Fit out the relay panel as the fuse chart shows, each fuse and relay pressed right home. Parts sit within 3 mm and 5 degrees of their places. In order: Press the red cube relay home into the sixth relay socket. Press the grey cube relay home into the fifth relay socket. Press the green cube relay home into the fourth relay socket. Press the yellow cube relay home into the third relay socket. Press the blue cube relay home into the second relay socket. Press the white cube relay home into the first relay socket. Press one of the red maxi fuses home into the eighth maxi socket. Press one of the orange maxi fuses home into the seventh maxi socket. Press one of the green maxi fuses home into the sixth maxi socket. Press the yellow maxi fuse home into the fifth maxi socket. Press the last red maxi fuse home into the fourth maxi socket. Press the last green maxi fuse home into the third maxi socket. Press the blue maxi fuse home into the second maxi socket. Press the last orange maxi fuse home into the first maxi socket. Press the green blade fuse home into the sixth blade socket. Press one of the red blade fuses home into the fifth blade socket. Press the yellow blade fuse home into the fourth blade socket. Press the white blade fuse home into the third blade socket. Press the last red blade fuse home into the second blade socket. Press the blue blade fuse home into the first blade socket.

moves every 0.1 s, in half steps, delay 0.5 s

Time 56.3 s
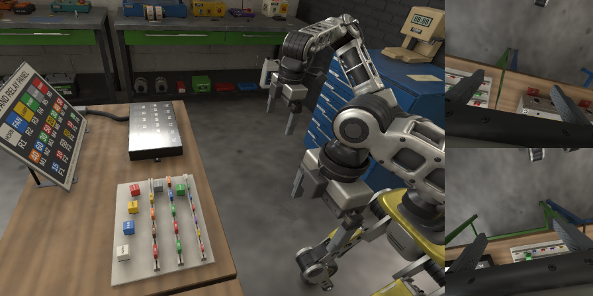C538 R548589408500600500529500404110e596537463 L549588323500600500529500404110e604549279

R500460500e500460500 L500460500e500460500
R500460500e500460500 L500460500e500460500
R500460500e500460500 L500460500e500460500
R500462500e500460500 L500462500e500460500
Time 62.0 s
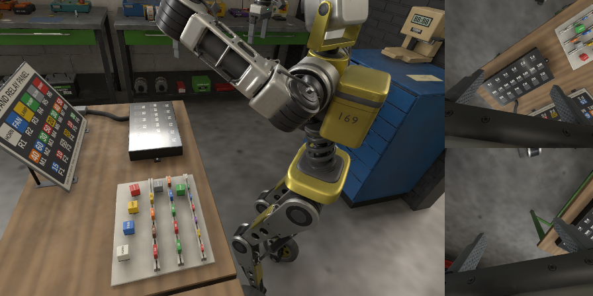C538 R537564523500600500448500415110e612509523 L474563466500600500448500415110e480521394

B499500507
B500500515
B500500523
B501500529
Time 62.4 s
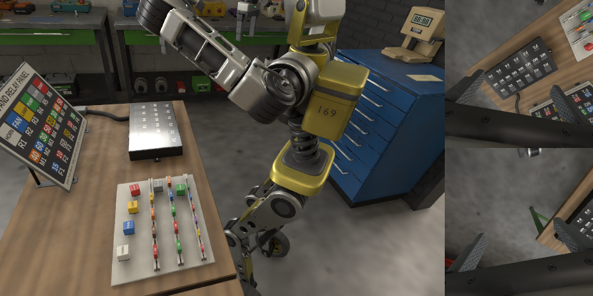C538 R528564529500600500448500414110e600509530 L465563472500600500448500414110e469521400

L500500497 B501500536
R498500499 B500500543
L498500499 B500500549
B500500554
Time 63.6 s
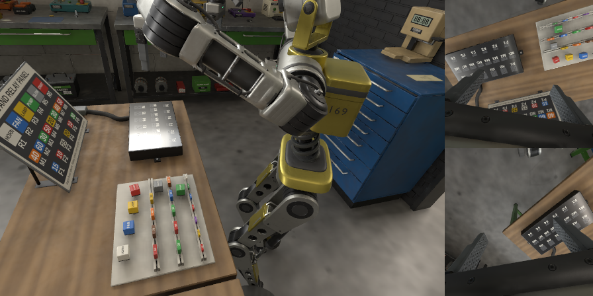C538 R494564509500600500480500402110e564509534 L454563433500600500480500402110e479521370

B500500581
B500500581
B500500580
B500500579
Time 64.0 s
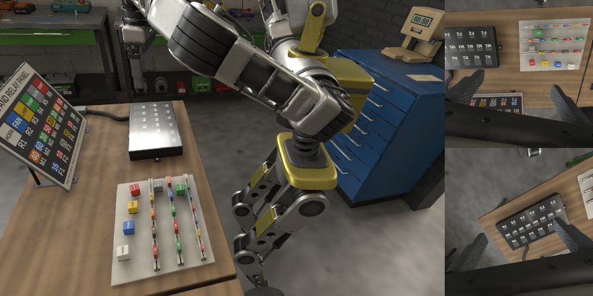C538 R475564488500600500504500400110e538508530 L454563405500600500504500400110e494521350

B500500577
B500500574
B500500570
B500500566
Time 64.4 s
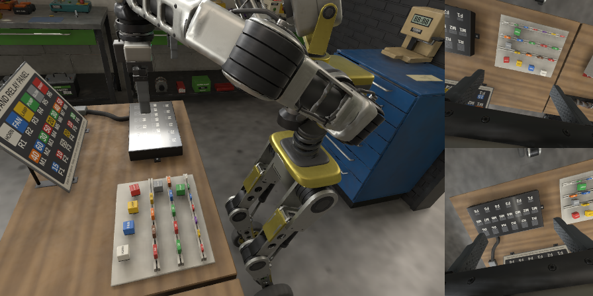C538 R461564462500600500529500404110e511508518 L461563377500600500529500404110e514521333

R500500502 B500500562
B500500557
B500500551
B500500545
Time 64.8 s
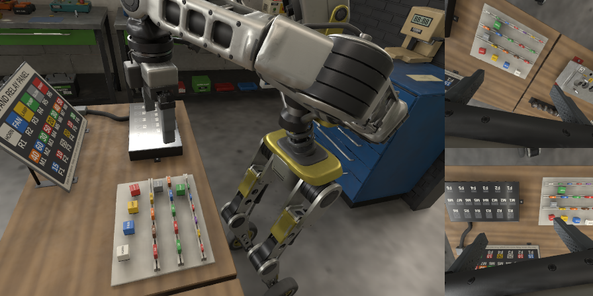C538 R454564435500600500551500414110e490508501 L475563352500600500550500414110e536521323

L499500502 B500500539
B500500532
R499500502 B500500525
B500500518
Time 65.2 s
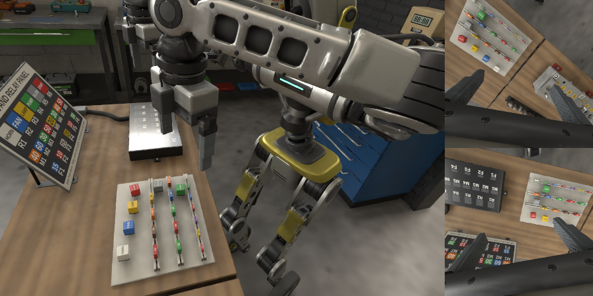C538 R453564414500600500566500425110e476509484 L489563336500600500566500425110e556521318

R499500502 L497500501 B500500511
hold
hold
hold
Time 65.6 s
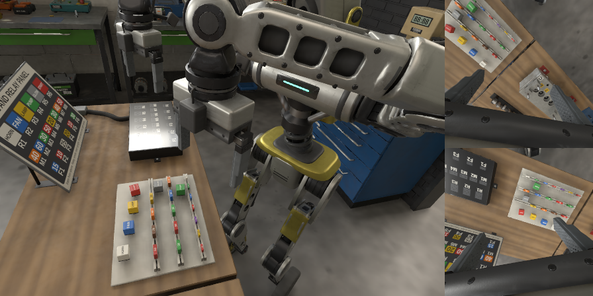C538 R455564402500600500573500432110e468509472 L498563328500600500573500432110e569521317

hold
hold
E492510
E474534
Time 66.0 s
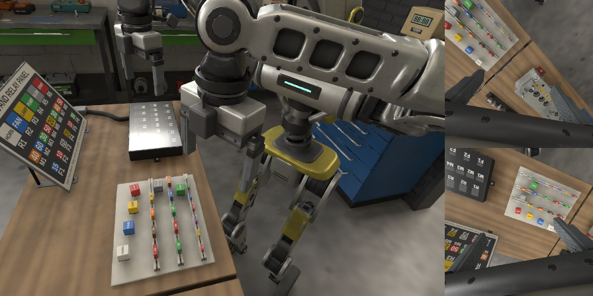C538 R455564398500600500576500435110e466509469 L502563326500600500576500435110e572521317

E452561
E440577
E445571
E464546
hold
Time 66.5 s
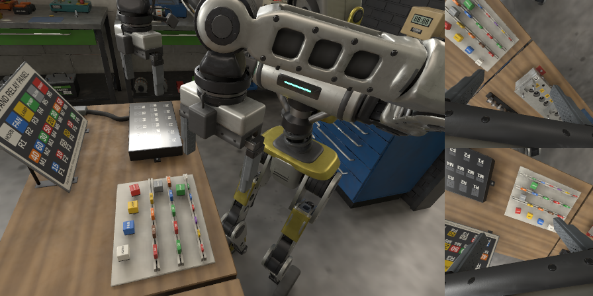C538 R455563398500600500576500435110e467509469 L501563326500600500576500435110e572521317

hold
hold
hold
hold
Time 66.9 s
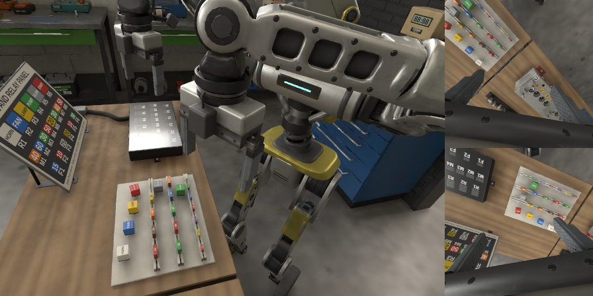C538 R455564398500600500576500435110e467509469 L501563326500600500576500435110e572521317

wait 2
R498500502500502500500
R493500505498506500500
R489502508496512499500
R484504512494516499500
R479506517492522499500e504510527
R475508521490528497500e506512531
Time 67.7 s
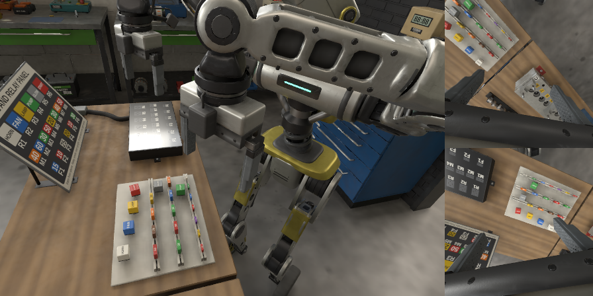C538 R455564398500600500576500435110e467509469 L502563326500600500576500435110e572521317

R472510524490532497500e503520535
R470514526489534494500e500526540
R468518526487538492500e500532542
R470524528485542492500e502538545
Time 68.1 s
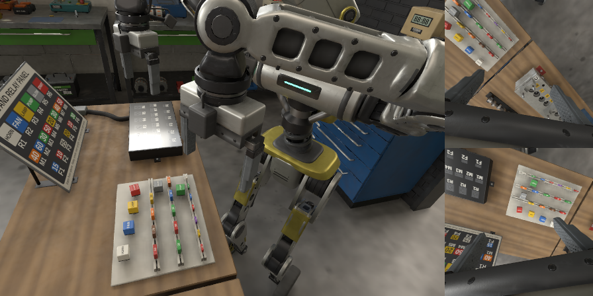C538 R454564399500600498571498430110e466510472 L502563326500600500576500435110e572521317

R472532524484544488500e502544545
R475538521484544486500e498550542
R478544515484546482500e497554538
R485548506483544479500e494562531
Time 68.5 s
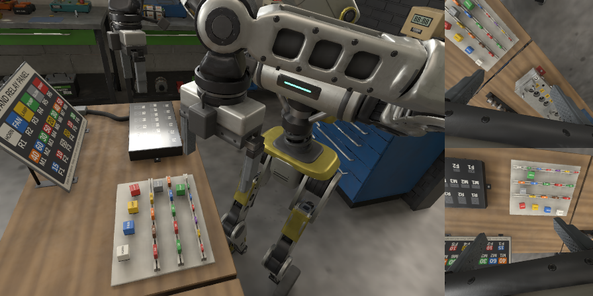C538 R447566405502599489551489415110e467515480 L502563326500600500576500435110e572521317

R492554497483542475500e490570527
R500558486484540471500e488570516
R508560473486538470500e485574508
R516560462488536470500e482572497
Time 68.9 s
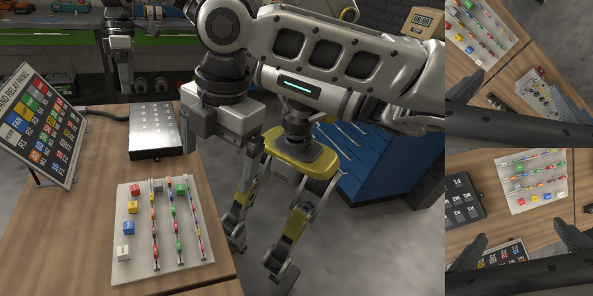C538 R441572409505597477523476406110e467525489 L502563326500600500576500435110e572521317

R523558453492532469500e478568487
R530556448497528467500e477566477
R534552446502524470500e476560470 Le502500500
R538550449508520473500e473550462
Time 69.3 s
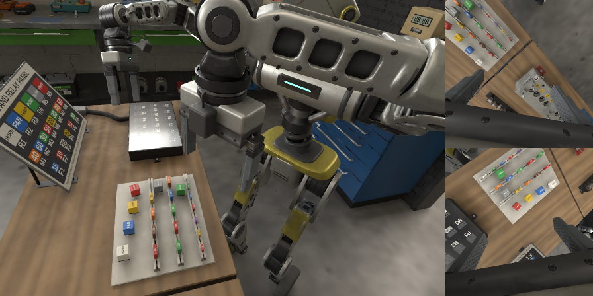C538 R439583410512592462485463408110e465540495 L502563326500600500576500435110e572521317

R542546447512518473500e474540458
R541544453518518476500e474528454
R538540459521516483500e475522448
R536536463524514487500e475514446
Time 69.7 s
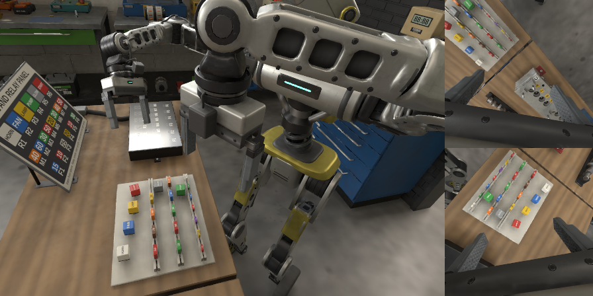C538 R444598399523583450450466420110e460556493 L502563326500600500576500435110e572521317

R533534468525512491500e476502442
R528530472527512498500e478494442
R521528477526512502500e481490447
R515524482525512506500e483482447
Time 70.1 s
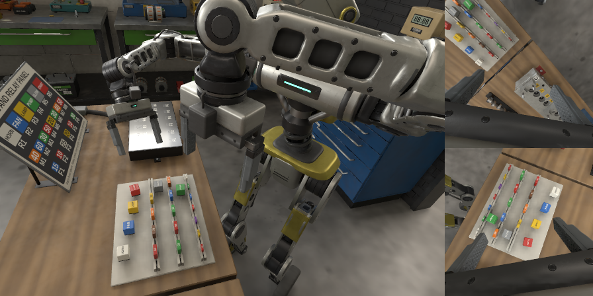C538 R452609388533582454433485427110e454565483 L501563326500600500576500435110e572521317

R510520485525512510500e485478447
R503516490523512511500e489472452
R497514493520514513500e492470458
R490510497518514517500e493470461
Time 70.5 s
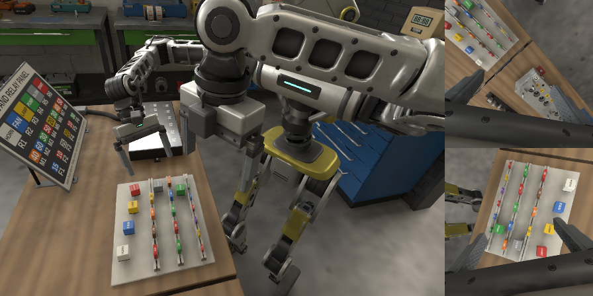C538 R460616381534588467426504433110e449566470 L501563326500600500576500435110e572521317

R488508498518512517500e495474465
R486504500516512516500e498472469 Le500496500
R484502502512510516500e500472474
R483500504510510516500e501474480
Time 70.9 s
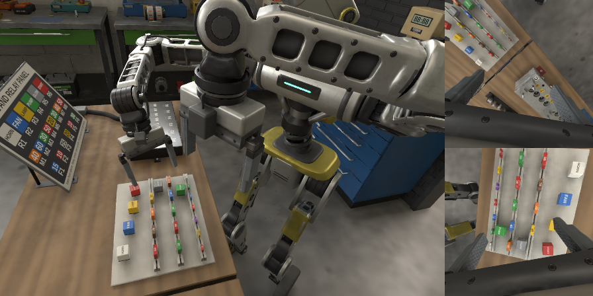C538 R462621377526595482420511442110e446561459 L502563326500600500576500435110e572521318

R483498504508510513500e501480480
R486498502507506511500e502480486
R490500501505504507500
R494498501503504505500
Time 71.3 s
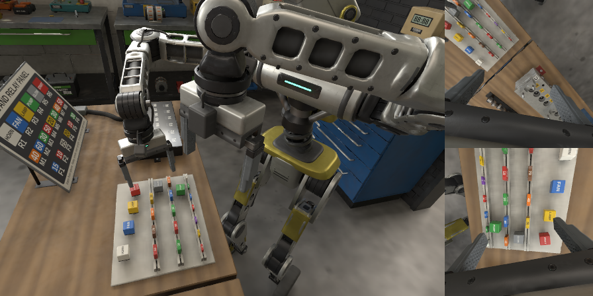C538 R459623377513599493413508452110e445555451 L502563326500600500576500435110e572520317

hold
hold
hold
R491508505500498500460 L509500491
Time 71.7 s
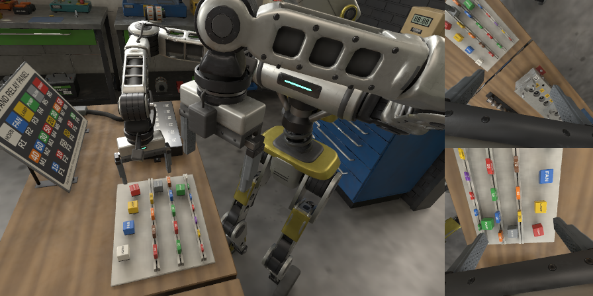C538 R456623377502600499409501458110e445550447 L502563326500600500576500435110e572520317

R482516514500498500460 L523500479
R466530525500498500460 L544500464
R453544534500498500468 L560500450
R453556536500498500500 L569500439
